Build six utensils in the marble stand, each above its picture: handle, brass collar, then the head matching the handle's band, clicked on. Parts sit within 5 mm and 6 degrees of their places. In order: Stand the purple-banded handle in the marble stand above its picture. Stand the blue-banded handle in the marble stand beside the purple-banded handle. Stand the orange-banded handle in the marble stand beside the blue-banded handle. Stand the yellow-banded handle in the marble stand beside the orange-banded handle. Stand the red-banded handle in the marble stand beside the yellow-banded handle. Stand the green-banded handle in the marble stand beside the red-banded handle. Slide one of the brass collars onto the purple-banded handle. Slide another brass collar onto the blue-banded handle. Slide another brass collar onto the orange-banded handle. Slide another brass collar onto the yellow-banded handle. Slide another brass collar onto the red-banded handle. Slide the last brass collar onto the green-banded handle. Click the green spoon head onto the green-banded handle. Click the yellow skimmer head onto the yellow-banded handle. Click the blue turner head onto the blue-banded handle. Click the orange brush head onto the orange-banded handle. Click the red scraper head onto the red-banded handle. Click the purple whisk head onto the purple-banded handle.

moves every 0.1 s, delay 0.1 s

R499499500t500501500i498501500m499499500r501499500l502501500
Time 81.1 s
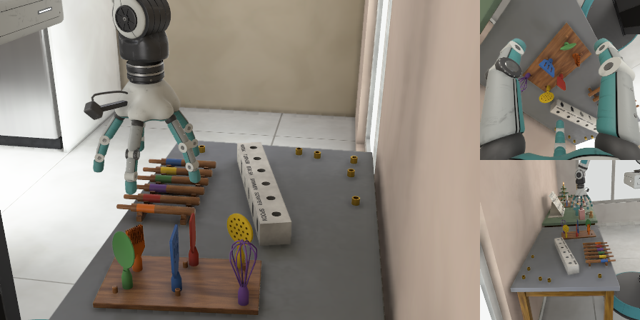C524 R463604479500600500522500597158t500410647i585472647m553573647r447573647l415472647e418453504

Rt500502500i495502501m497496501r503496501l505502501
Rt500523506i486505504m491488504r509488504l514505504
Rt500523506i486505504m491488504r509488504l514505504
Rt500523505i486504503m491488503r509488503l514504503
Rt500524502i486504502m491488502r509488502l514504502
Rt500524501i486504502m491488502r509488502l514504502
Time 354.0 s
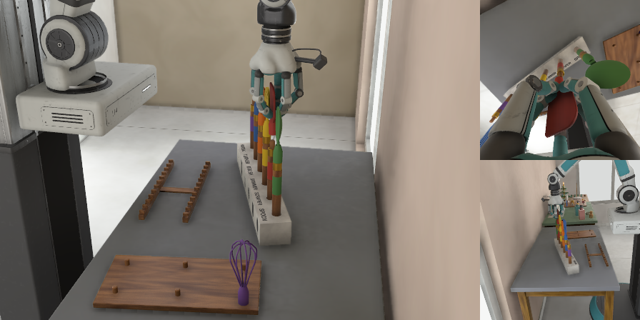C524 R519603544500600500401500488012t500486644i512495644m507512645r493512645l488494644e435486565

Rt500503499i496504498m497493497r503493496l503504498
Rt500512493i484508489m490483488r511483487l515508489
Rt500520487i475511479m484475478r517475477l525511479
Rt500515491i479510483m486479482r514478481l521510483
Rt500507496i487507490m491486489r509485489l512507491
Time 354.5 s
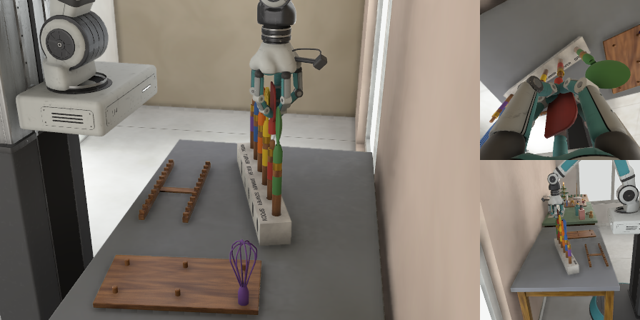C524 R519603544500600500401500488006t500490642i509495643m506510644r494510644l490495642e435486565

Rt500500499i496505497m497493496r503492496l504505498
Rt500494503i504503502m502500501r498499501l495502503
Ri504503502r498499500l496503502
Ri503503501r499498499
Rt500502499i498504498m498495497r502494497l502504498
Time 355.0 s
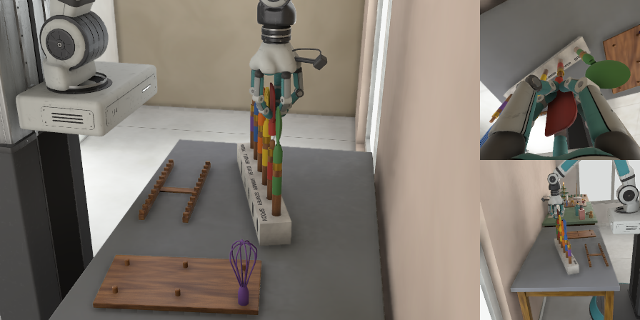C524 R519603544500600500401500488013t500484645i512495645m507512645r493512646l488495645e435486565

Rt500512493i486507490m491484489r510484488l514507490
Rt500520487i476510480m485476479r516475478l524510480
Rt500516490i478510482m486478481r515477480l521510483
Rt500508495i487508490m491485488r509485488l513508490
Rt500501499i495505497m496493495r504492495l504505497
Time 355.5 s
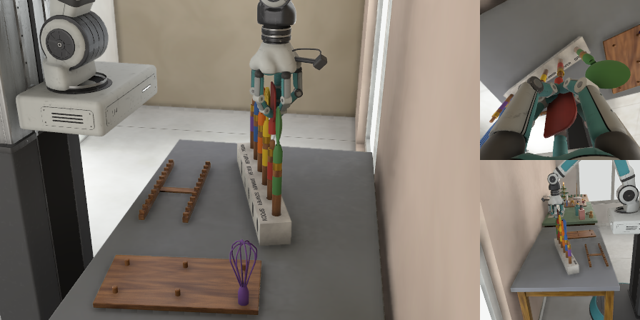C524 R519603544500600500401500488006t500490642i509495643m506510644r494510644l491495643e435486565

Rt500495502i504503502m502500501r498499500l495503502
Ri504503502
hold
Rm501498499
Rt500508496i491506493m494488492r507488492l509506494
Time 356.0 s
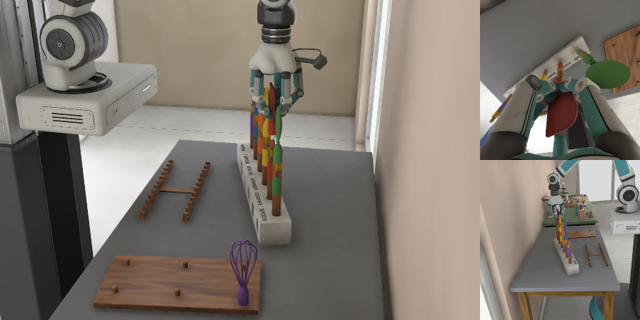C524 R519603544500600500401500488013t500485644i512495645m507512645r493512645l488495644e435486565

Rt500516491i480509484m487479483r514478483l520509485
Rt500519488i475511479m484476478r516475478l525511480
Rt500511493i483509487m489482486r511482485l517509487
Rt500504497i492506494m494490493r506489492l508506494
Rt500497501i500504500m499497499r500496498l499504500
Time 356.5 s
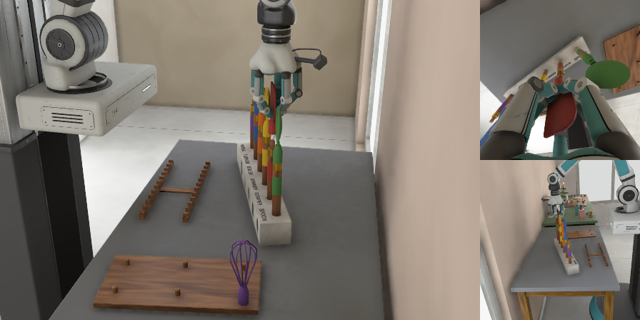C524 R519603544500600500401500488006t500490642i510495643m506510644r494510644l490495643e435486565

Rt500495502i504503502m502500500r498499500l495502502
Rm502499500l496503502
Rl497503501
Rt500502499i498504498m498495497r502494497l502504498
Rt500511494i486507490m491485489r510484489l515507490
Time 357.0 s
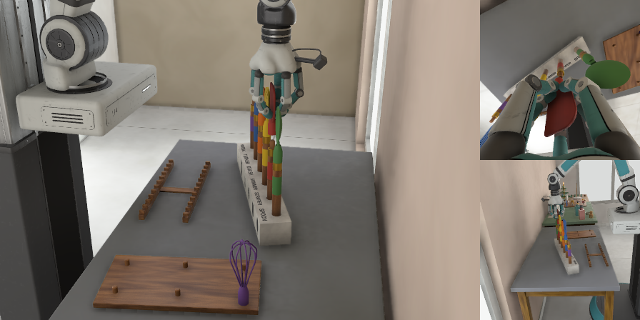C524 R519603544500600500401500488013t500485644i512495644m508512645r493512645l487495644e435486565

Rt500519488i476510480m484476479r516475479l524510481
Rt500515491i479509484m486479483r514479482l521510484
Rt500507496i488507492m492487491r508486490l512507492
Rt500500499i497505498m497494497r503493496l503505498
Rt500495502i504503502m502500501r498499500l495503502
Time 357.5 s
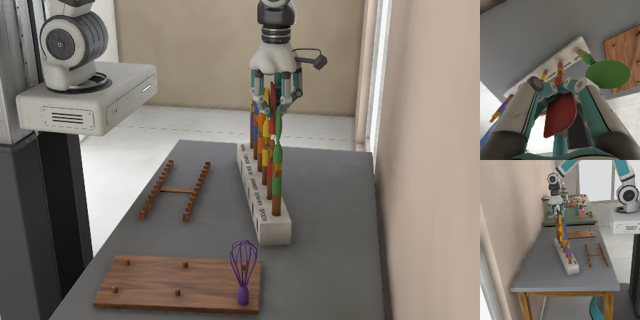C524 R519603544500600500401500488007t500489643i510495643m506510644r494510644l490494643e435486565

Rr498499500
hold
Rt500501500i500504499m499496498r501495498l501503499
Rt500510494i487507490m491486489r509485489l513507491
Rt500518489i477510482m485477480r516476480l523510482
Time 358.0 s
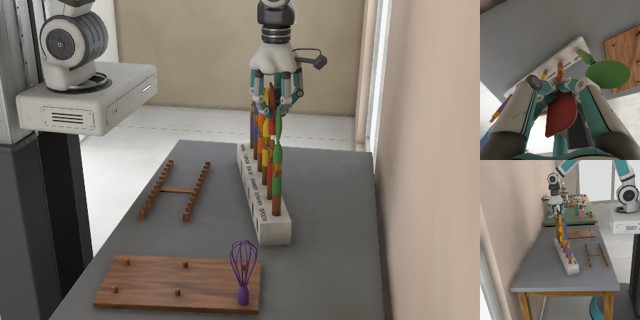C524 R519603544500600500401500488012t500486644i511495644m507512645r493512645l488495644e435486565

Rt500515491i479509484m486479483r514478482l521510484
Rt500507496i488507492m492487491r508486490l512507492
R498501499t500500499i497505498m497494497r503493496l503505498
R498506498498500500500t500495502i504503502m502500501r498499500l495503502
R499510497496500500500i504503502
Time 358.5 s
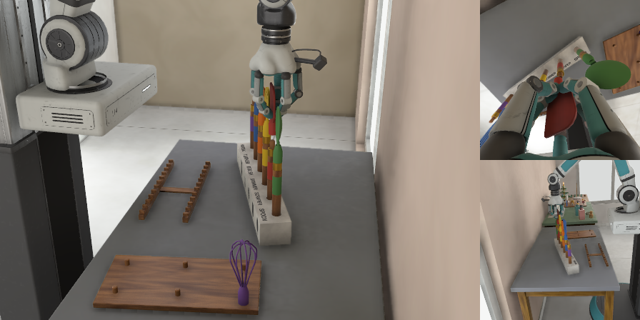C524 R518603543500600499401500488009t500487643i510495643m507511644r494511645l489494643e435486565

R499511498l497503501
R499510499499500500500t500500501i501503500m500497499r501496499l499503500
R498509499t500509495i488507491m492486490r508486490l512507492
R498509500t500518489i477510482m485478481r515477480l522510483
R499510500t500518488i476510480m485477479r516476478l524510481
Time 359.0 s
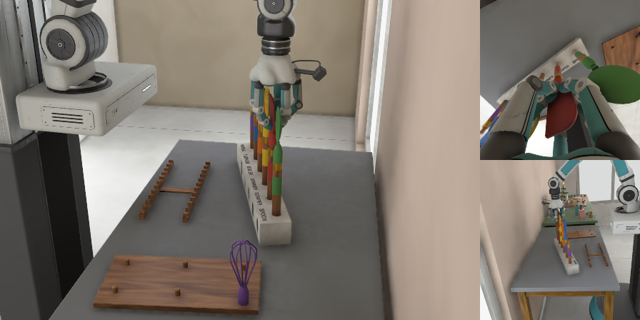C524 R518609543500600496401499488008t500488643i510495643m506511644r494510644l490495643e438487565

R499510500t500509494i485508489m490484487r510483487l515508489
R499510499t500502499i494506496m495491495r505490494l506506496
R498512500t500496501i503504501m501499500r499498499l497503501
Rt500496502i505503502m502500501r498500501l495503502
R498509500r497500502
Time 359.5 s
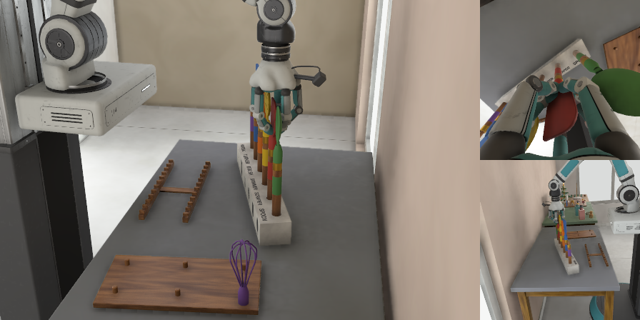C524 R519612543500600495401500488009t500486643i510494643m507510644r495510642l491494642e440488564

R498505499t500498501l494503503
R498501499l496504502
R498497499t500505497i494506496m495493495r501493498l504506497
R498495500t500514492i483510488m488483486r508484489l516510488
Rt500520487i475512479m483476478r514476480l524512479
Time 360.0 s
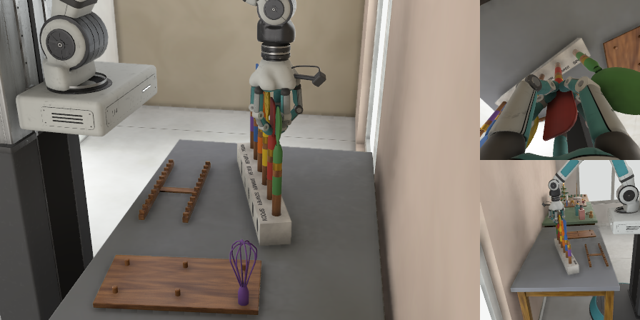C524 R518611543500600496401499488010t500486643i511494644m508511645r495510643l488494644e439488564

Rt500513492i480510485m486481484r511481485l519511485
R499498499t500505496i489508492m492488491r506488492l511508492
Rt500499500i498505498m497495497r501495498l502505498
Rt500495503i504503502m502501501r496500502l495503502
Rt500496502
Ri503504501l497504501
